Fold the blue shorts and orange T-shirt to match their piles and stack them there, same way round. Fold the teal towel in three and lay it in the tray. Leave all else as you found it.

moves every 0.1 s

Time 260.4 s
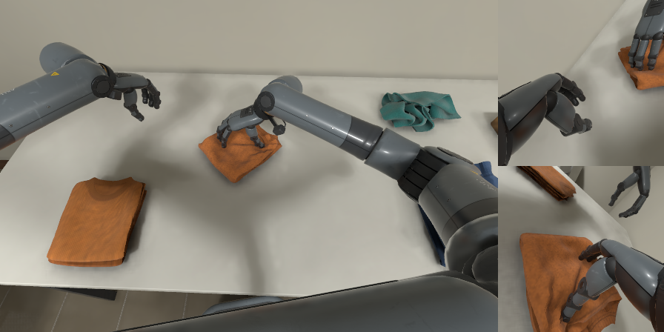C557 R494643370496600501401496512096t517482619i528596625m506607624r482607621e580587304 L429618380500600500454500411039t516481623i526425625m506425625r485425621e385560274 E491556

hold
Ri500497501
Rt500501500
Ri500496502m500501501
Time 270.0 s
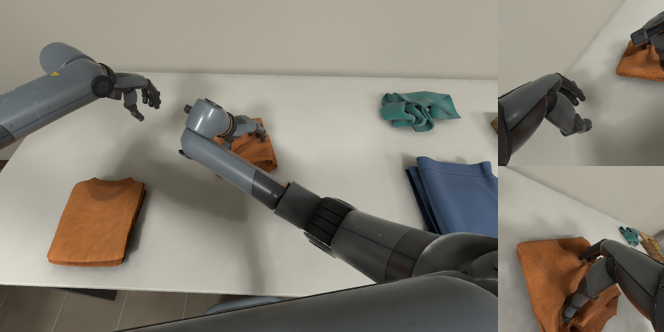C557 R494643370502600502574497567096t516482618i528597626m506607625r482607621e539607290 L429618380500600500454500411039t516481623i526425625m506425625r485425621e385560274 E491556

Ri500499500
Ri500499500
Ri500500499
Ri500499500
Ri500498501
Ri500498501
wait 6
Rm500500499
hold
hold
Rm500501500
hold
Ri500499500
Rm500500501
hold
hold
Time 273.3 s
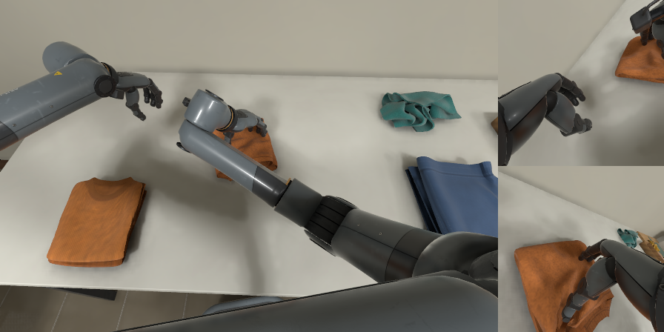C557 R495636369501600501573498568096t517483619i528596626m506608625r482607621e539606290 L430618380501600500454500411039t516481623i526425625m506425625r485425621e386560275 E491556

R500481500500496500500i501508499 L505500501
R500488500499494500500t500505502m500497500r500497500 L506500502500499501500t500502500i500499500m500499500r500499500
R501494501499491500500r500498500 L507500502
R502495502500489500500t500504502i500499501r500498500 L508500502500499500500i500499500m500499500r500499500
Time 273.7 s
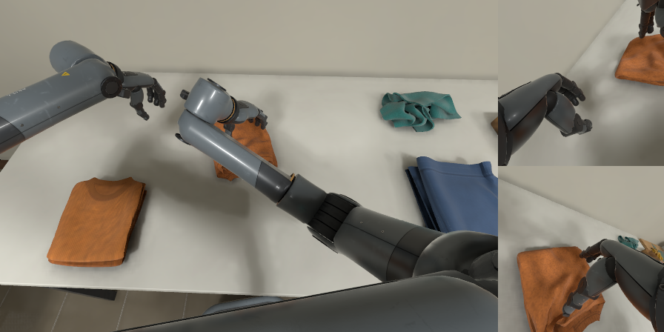C557 R495630370501600501567499575096t517489622i529602625m506605625r482604621e541606291 L433618381500600500455500411042t516482623i526424625m506424625r485424621e387561276 E491556

R503496502500488500500t500504502r500498500 L508500501i500499500m500499500r500499500
R503496503500488500500t500510502i500496501m500498500r500496500 L508500501500498500500t500501500i500499500m500499500r500499500
R504496504500488500500t500502500i500498500m500496500e516500503 L508501502r500499500
R504496505500488501500t500506501i500496501m500498500r500496500e520498506 L509502502500499500500t500502500i500499500m500499500r500499500
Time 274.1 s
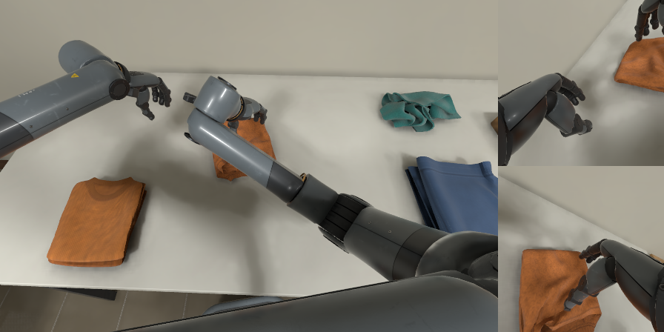C557 R496628371501600501552499586089t517496624i528599625m506603625r483600621e547606292 L436618382500600500457500410043t516483623i526423625m506423625r485423621e388562278 E491556

R505497506499487501500t500496500i500500499m500499500r500499500e519497505 L510502502500498500500i500499500r500499500
R505497506499487500500t500500499i500497500m500495500r500496500 L510501501i500498500m500499500r500499500
R505497507500487500500t500499499i500497499 L510501501500499500500i500499500m500499500r500499500
R505498507500487501500t500501499i500496500m500495500r500495500 L511502501500499500500t501501500i500498500m500498500r500498500
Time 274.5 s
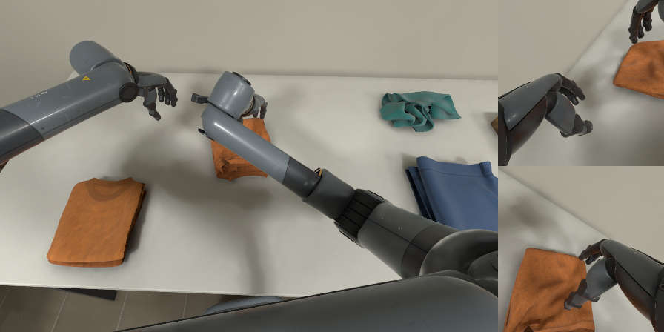C557 R498627374501600500533500594084t517496624i528596625m506598625r483596621e554606293 L441619382500600500459500409046t516485623i526422625m506422625r485422621e390563279 E491556

R506498508500487501500t500504500i500497500m500495500 L511502502500498500500i500499500
R506498508500487500500t500507501i500497500m500498500r500496500 L512502502t500502500i500499500
R505499508500487500500t500502500i500499500m500499500r500498500 L513502502500499500500r500499500
R504499507500487501500t500504500i500496500m500495500r500496500 L513503502500498500500t500501500
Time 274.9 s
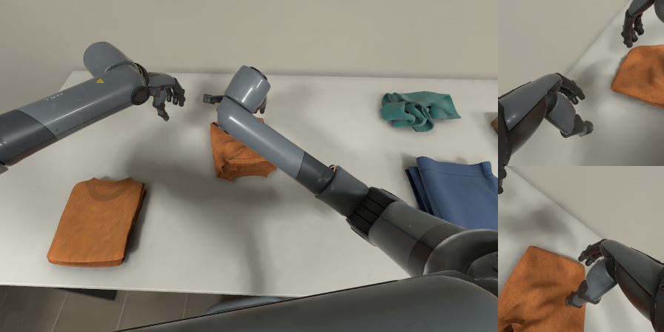C557 R500626377500600500514500599076t517501624i528592625m506594625r483592621e560605294 L446620383500600500461500408049t517486623i526421625m506421625r484420621e392564281 E491556

R504499507500487501500 L513502502500498500500
R504500508500487500500t499504500i500496500m500495500r500496500 L514502502500498500500
R504500508500488500500t499504500i500497500m500497500 L515502503500498500500
R504500508500488500500t500508500i500496500r500497500 L516503503500497500500
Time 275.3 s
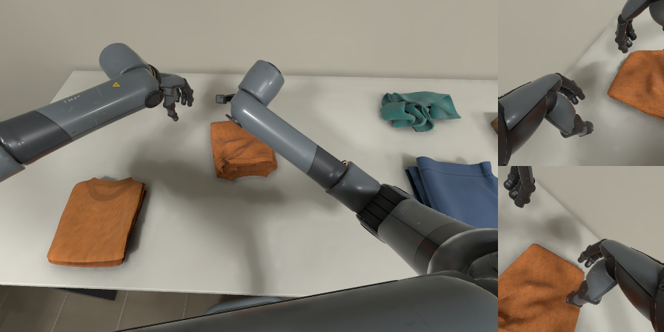C557 R502626381500600500494500600067t517505624i527588625m506588625r484588621e565603295 L452621384500600500464500407049t517486623i526421625m506420625r484420621e395566284 E491556

R503500508500488500500t500500499i500499500 L517503503500497500500
R503500508500488500500t500502500i500497500m500496500r500497500 L517503503500498500500
R503499509500488500500t500507500i500495500 L517504503500498500500
R503500509500488501500t500502500i500499500m500499500 L518504502500497500500
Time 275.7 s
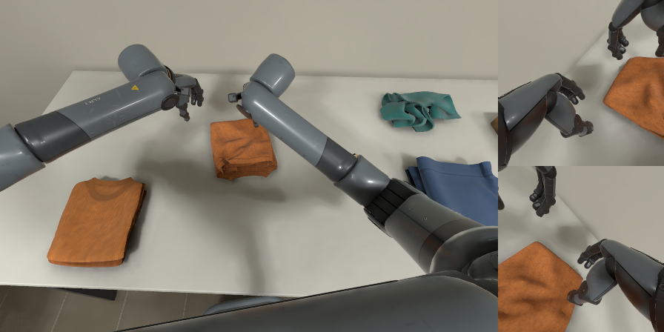C557 R503626385501600499475501597058t517509624i527584625m506585625r484585621e568601296 L460623385500600499468499405049t517486623i526421625m506420625r484420621e400568287 E491556

R503500508500489501500t500503500i500499500m500499500r500498500 L518503503501497500500
R503500508500490500500t501510499i500494499m500495499r500497500 L518503503501498500500
R503499509500490500500t500499500i500500499m500499500e507492507 L518504502500498500500e511501508
R503500509500490500500t500507500i500495500m500497500r500497500e507491507 L517504503500498500500
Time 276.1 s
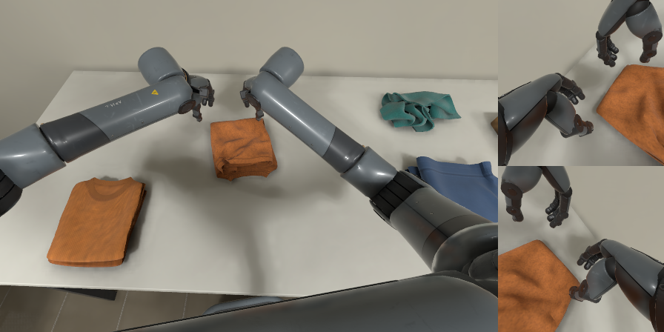C557 R505626388500600499460501592048t517516623i527580624m506582624r484582621e570598299 L468624387500600500472500404049t517486623i526421625m506420625r484420621e405570291 E491556

R502500508500490500500t499497500i500500501 L517504503500498500500
R502499507500491500500 L516503502500498500500
R501500504500495501500t500497500i500501500 L510502501
hold
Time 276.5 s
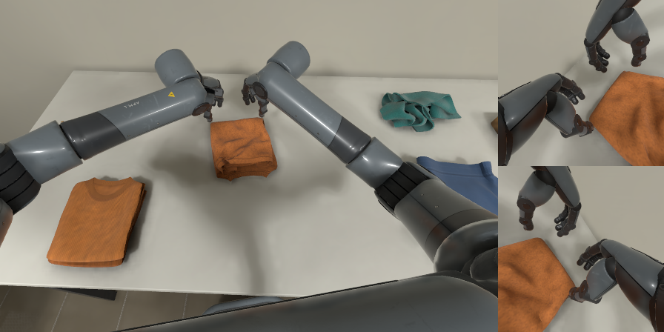C557 R505626391500600499449501586050t516514623i527580625m506580624r484580621e571595301 L474625388500600500474500403049t517486623i526421625m506420625r484420621e410571293 E491556

hold
hold
hold
R499504501499500499500t500501500i500499500m500499500r500499500 L503505501498500500500t500499500m500501500r500501500
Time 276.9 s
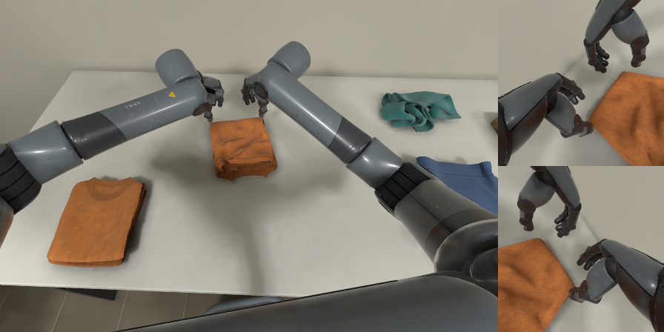C557 R506626391500600499449500586050t517514624i527580625m506580624r484580621e572595301 L474625388500600500474500403049t517486623i526421625m506420625r484420621e410571293 E491556

R498509503498499498500t500505500i500497500r500497500 L506511502497500501500t500498500i500502500m500502500r500502500
R498512504497499498500t500502500i500498500m500498500r500498500 L506514503496499501500t500494500i500503500
R498514504496500498500t500507500i500496500m500498500r500497500 L506515503496499501500t500498500i500502500m500502500r500502500
R498515503496500497500t501516497i499491499m500495499 L505515503496500501500t500495500i500503500m500502500r500502500
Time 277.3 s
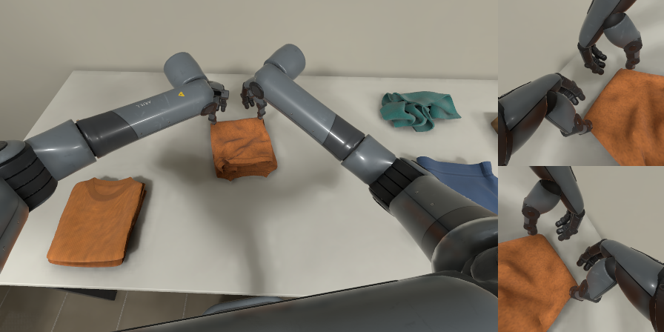C557 R505631393503600495448506585044t517517624i526577625m506578624r485578621e568594303 L476631388499600494475494403043t517483623i526423625m506423625r485422621e415572295 E491556

R498515501497499497500t500501500i500499500m500499500 L503515502496500501500t501487498i499508499m500505499r500502500
R499515500t500495500m500499500 L501515501497499501500t500497500i500502500m500501500
R500515500 L501516500t500504500i500498500
R500514500i500501500 L500515499
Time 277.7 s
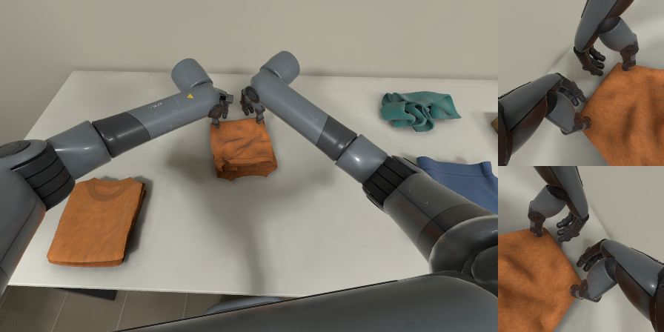C557 R504638393506600492448510585040t517519623i526576625m506576624r485576621e566594303 L477638389497599490476489404036t517478623i526426624m506425625r485424621e420574296 E491556

R500513500500500500500 L500512499
R500508499 L500507500
hold
hold
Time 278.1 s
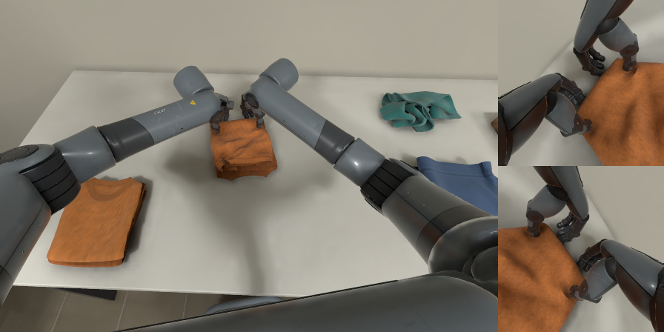C557 R504641393506600492448510585041t517518623i526576625m506576624r485576621e565595303 L477641389497599490476490404041t517482623i526424624m506424625r485424621e421576296 E491556

hold
Lt500501501
hold
R500502500 L499502500
R500504500 L500504500
R500505500 L500506499
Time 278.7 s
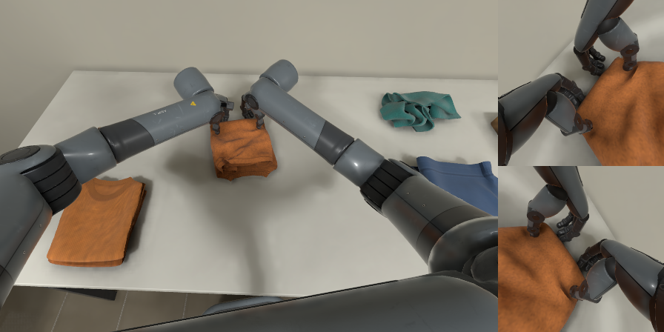C557 R504642393506600492448510585042t517518623i526576625m506576624r485576621e565595303 L477642389497599490476490404042t517483624i526424624m506424625r485424621e421576296 E491556

R500505500 L500506499t500500499
R500505499 L500506500
R500505499t500500501 L500505500
hold
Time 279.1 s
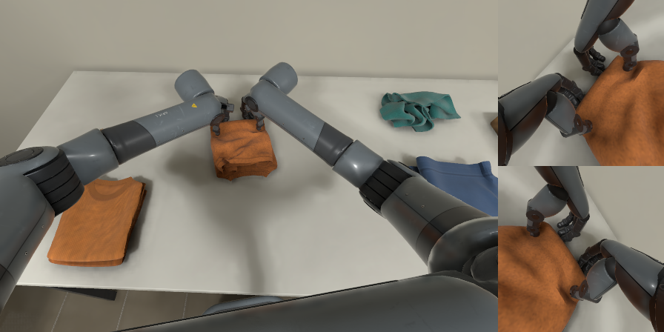C556 R504644393506600492448510585041t516518624i526576625m506576624r485576621e565596303 L477644389497599490475490404042t517483623i526424624m506425624r485424621e422577297 E491556

Rt500502500i500498500m500498500r500498500 Lt500498500i500502500m500502500r500502500
R501503500t501504500m500499500r501494500 L499503499t500496500m500501500r501506500
Rt501511498i500494499m500497500 L499503498t501487498i500506499m500503499
R502503499t500503500i500497500m500497500r500498500 Lt502476495i499512498m500506498r500504500
Rt501508499i500495500r500497500 L499503499t503466489i499518495m500510497r500503500
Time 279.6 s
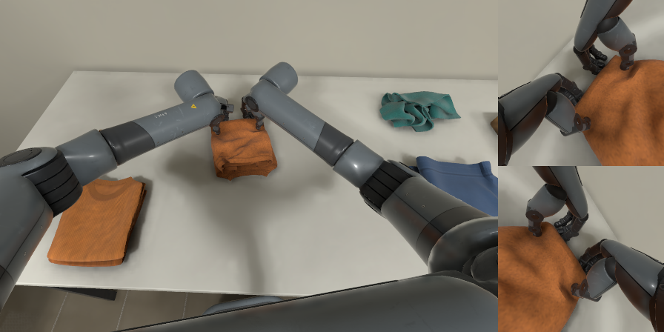C556 R504644393506599492448510585033t517523623i526572624m506574624r485571621e565596303 L477644389497599490476490404032t517477622i526429624m506427624r485429621e421577296 E491556

R501503500t502519495i499489498m500494499r500497500 L499503499i499515496m500510498r500504500
R501503499t503531489i499482495m500491497r500496500 Lt502482494i499512497m500509499r500506500
Rt503529489i499484495m500490497r500496500 L500502499t502487495
R502502499i499488496m500492498r500495500 Lt502487495i499512497m500507499r500505500
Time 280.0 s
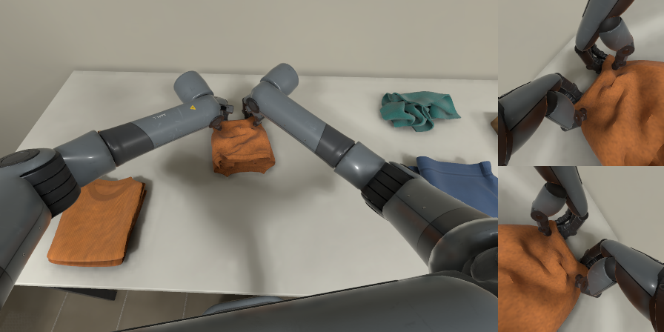C556 R505644392506600492448510585006t517541618i525562623m506566622r486567621e566596302 L477644388498599490476490404006t518459619i525437623m506435623r486435621e420577296 E491556

Rt503517494i499487496m500493499r500495500 L499503498t501489496i499511497r500504500
R502502499t503517493i499485496m500493499r500496500 Lt501487496i499512497m500508499r500504500
R502503498t503518492i499484495m500492498r500497500 L499503498m500508498r500503500
Rt503519492i499483494m500491498r500497500 L498503498t502483493i499515495m500509497r500503500
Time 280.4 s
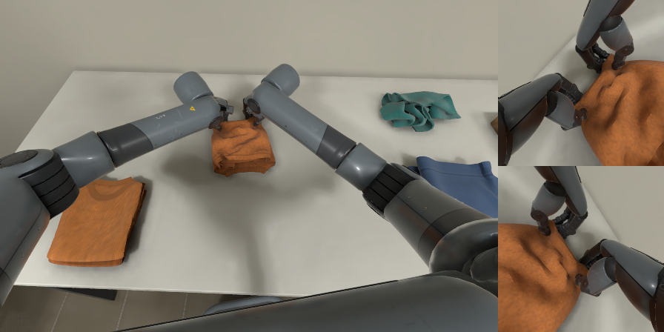C556 R505644392505600492448509585005t518542619i525563624m506564623r486562621e567597302 L477644388498600490475490404005t518459620i525437624m506437624r486440621e420577295 E491556

R501503498t503520491i499482493m500491497r500497500 L498504497t502482493i499516495m500510497r500503500
R502503498m500491497r500497500 Lt502481491i499517494
Rt503521490i498481493m500490496 L498503498t502479490i498519493m500511496
R502503499 L498503497t503477489m500511495r500502500
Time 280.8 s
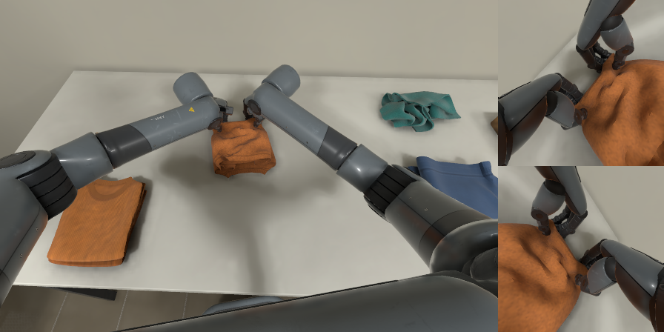C556 R506644391505600492448509585005t518542620i525563624m506563624r486558621e567597301 L477643387498600490475490404004t518459620i525438624m506438625r486442621e419577295 E491556

R502503498r500499500 Li498519493
R503503498i498480493 L498504498m500511496
R503503498t503522490 L498504497i498520493m500512496
Li498520492r500502499
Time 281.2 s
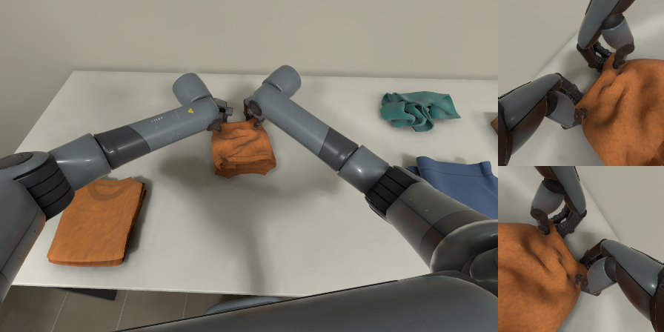C556 R506644390505600492448509585004t518542620i525563625m506563624r487557621e568597301 L477643386498600490475490404004t518459620i525438625m506438625r487443622e418578295 E491556

Rm500489496r500499500 L498503499t503476488i498521492m500512495
Rt503523489i498479492 Lm500512495
hold
Rr500499500 L498504499r500502500
Ri498478492 Lt503475488m500512495
hold
Rm500488496 Li498521492
Rt503524488r500499500 Lm500513495
Ri498478491
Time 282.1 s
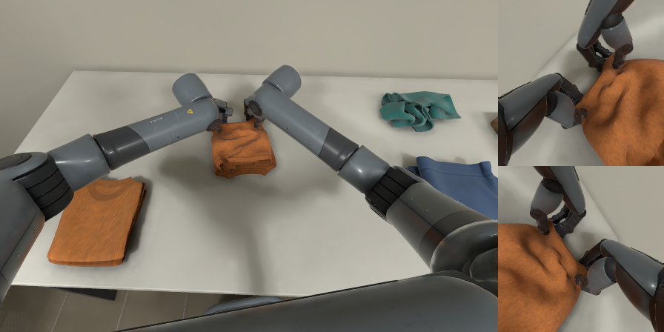C556 R506644390505600492448509585004t518542621i525562625m506562625r487555621e568597301 L477643386498600490475490404004t518459621i525438625m506439625r487445621e418578294 E491556

Rm500488495r500498500 Li498522491
Lt503474487
hold
Rt503525488
Lr500502500
hold
R502499498 L498499498500500501500
R503492497501500500500 L498492497501500501500
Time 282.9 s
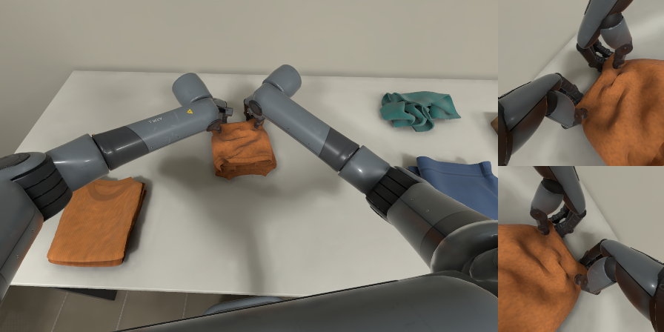C556 R506643390505600492448509585004t518542621i525562625m506562625r487555622e568597300 L477643385497600491475490404004t518459621i525438625m506439625r487446622e417577294 E491556

R503486496502500500500 L499486496502500501500m500513494r500501499
R502481495503500500500i498477491 L499482495503500501500
R502479494503500500500 L499480494503500501500
R502479494503500500500m500488495 L499479493503500500500
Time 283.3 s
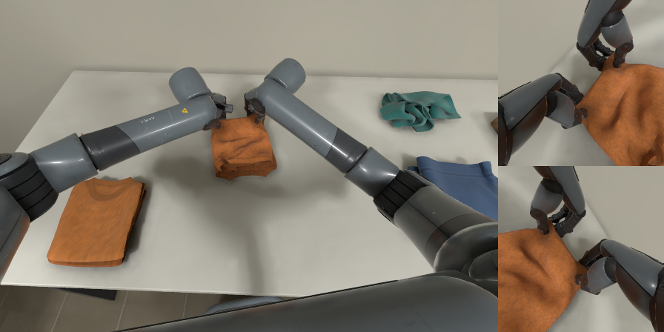C557 R506636388505600496447506585004t518542621i525562625m506562625r487555621e571598299 L477636383496600494475494403004t518459621i525438625m506440625r487446621e413576293 E491556

R502479494503500500500 L499479493503500500500
R502479493504500501500 L500479493503500501500
R503479492504501501500 L500478492504500501500
R503478490504501500500 L500478491505501501500
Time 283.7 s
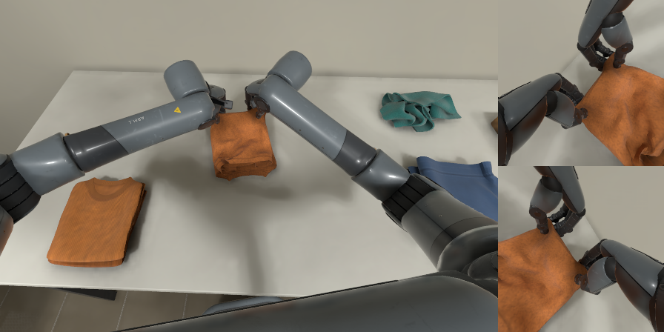C557 R507626384504600502448500585004t518542621i525562625m506562625r487554621e575598297 L477625379496600501475500403003t518459621i525438625m506440625r487446621e408574291 E491556

R502477489505501500500 L500478490505501501500e488492496
R502477489505501500500 L499478489504500501500
R503477488505501500500 L500478488504501501500
R503478487504501501500 L500478488505501501500
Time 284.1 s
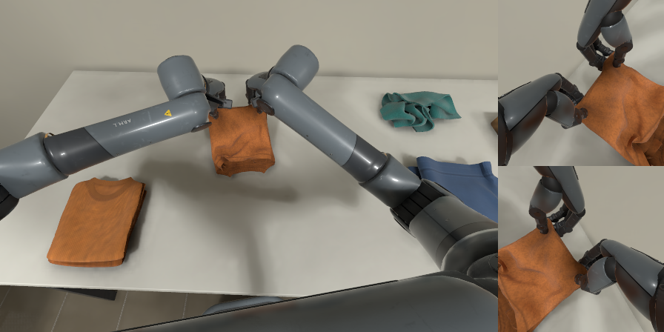C557 R507617380503600509449494586004t518542621i525563625m506562625r487554621e578599294 L478617375495600507474506404003t518459621i525438625m506440625r487446621e403572289 E491556

R503478487505501501500 L500478488505501501500
R503477487505501500500 L500478488505501501500
R502477487505501500500 L500478488505501501500
R502477487505501501500 L500478488504501501500
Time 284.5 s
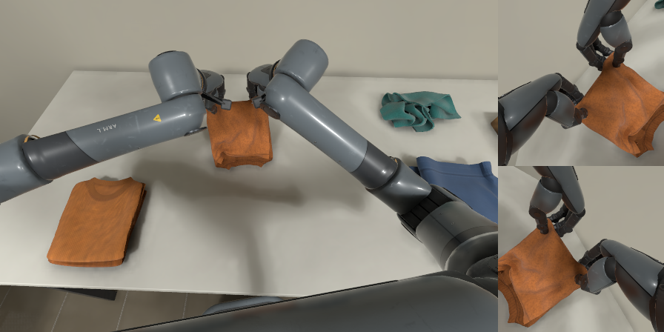C557 R508607374502599516450487586004t518542621i525563626m506562625r487554621e581599292 L478608370494599515472513405003t518459621i525438625m506440625r487446621e399570286 E491556

R502478488505501501500t504525487 L499478489505501501500
R502479488505502500500 L499478489506501501500e491492495
R502478488506502500500 L499479489506501501500i498522491e491492495
R501478489506502500500 L499479490505501501500e492492496
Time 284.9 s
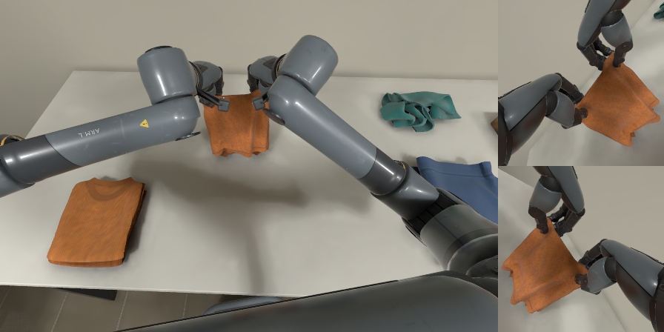C557 R508597368502597526452478585004t518542621i525563626m506562625r487554621e583600290 L478597365493597525470522407003t518459621i525438625m506440625r487446621e396567284 E491556

R501480489506502500500 L499480491505501501500
R501480490506501501500 L499480491505501501500
R502481490505501500500 L499481491505501500500r500501500
R502482490505502500500 L500482492505502500500
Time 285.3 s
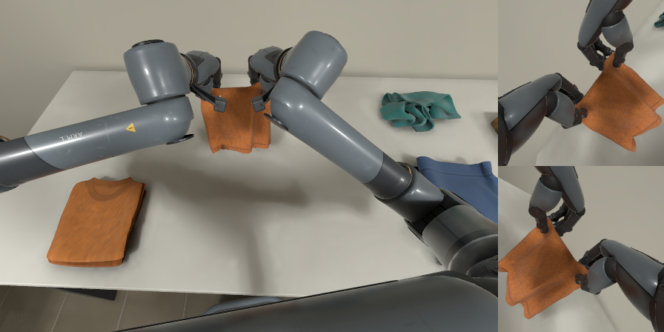C557 R508589364502594533454471584004t518543621i525563626m506562625r487554621e584600290 L478588362494595532468529409003t518459621i525438625m506440625r487446621e393565282 E491556

R501482491505502500500m500487494 L499483492505501501500
R501483491504501500500 L499484493505501501500
R501488494503501500500 L499488495504501501500
R501495498
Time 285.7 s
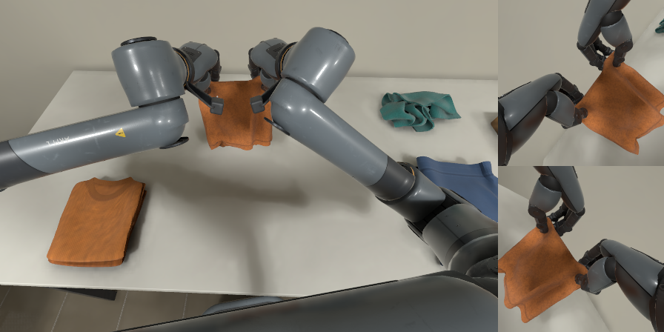C557 R508583361502592538456466583004t517543621i525563626m506562625r487554621e584599291 L478583359493592538467534412003t518458621i525438625m506440625r487446621e391563281 E491556

R500498500501500500500
hold
hold
hold
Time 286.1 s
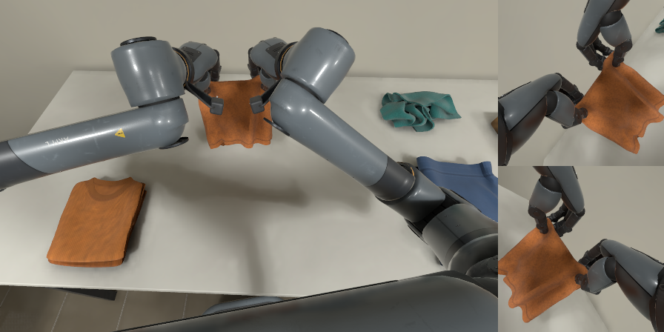C557 R508583361502592539456466583004t517543621i525563626m506562625r487554621e584599290 L478583359493592538467534412003t518458621i525438625m506440625r487446621e391563281 E491556

hold
hold
hold
hold
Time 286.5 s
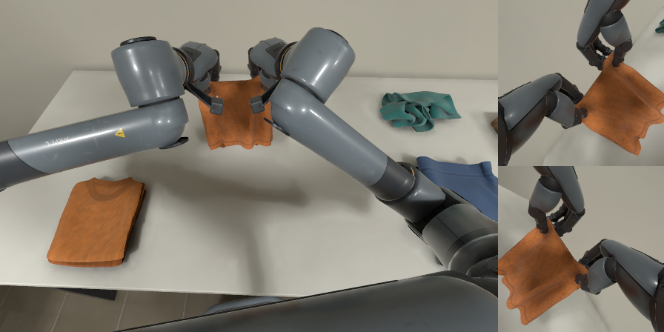C557 R508583361502592539456466583004t517543621i525563626m506562625r487554621e584599290 L478583359493592538467534412003t518458621i525438625m506440625r487446621e391563281 E491556

hold
hold
hold
hold
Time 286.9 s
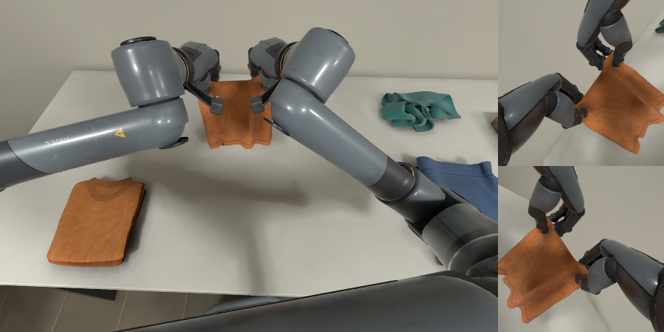C557 R508583361502592539456466583004t517543621i525563626m506562625r487554621e584599290 L478583359493592538467534412003t518458621i525438625m506440625r487446621e391563281 E491556

hold
hold
hold
B499500500
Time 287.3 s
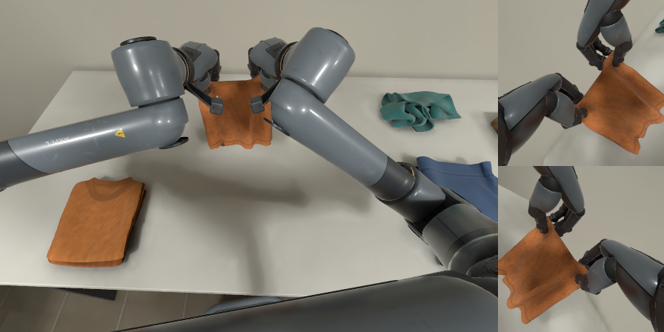C557 R508583361502592539456466583004t517543621i525563626m506562625r487554621e584599290 L478583359493592538467534412003t518458621i525438625m506440625r487446621e391563281 E491556

B492500497
B479500492
B465500485
B453501480
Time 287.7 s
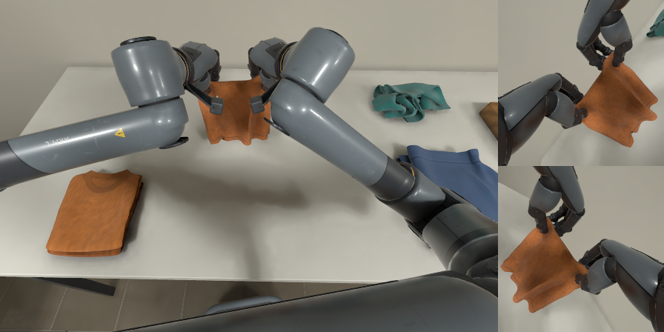C557 R508583361502592538456467583004t517543621i525563626m506562625r487554621e583599292 L478583359493592537467533412003t518458621i525438625m506440625r487446621e391563281 E491556

B445501477
R503498497 L501498497 B441501477
L499500500 B441501478
B443501478
